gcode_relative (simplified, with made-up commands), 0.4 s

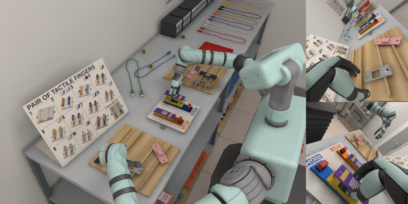R 510 -242 928, -1 1 -100, 0 100 1, 29, tips 13 19 104, 17 60 105, 3 61 105. L 501 237 950, 0 0 -100, -50 87 0, 42, tips 13 -12 105, 18 -67 106, 4 -67 106. Base. Camera 99 737 1847, 35 -64 -68, -87 -49 1

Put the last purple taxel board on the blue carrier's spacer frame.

T1 G91 G1 X0.0 Y-0.2 Z-3.3 A0.0 B0.0 C0.0 S14.3
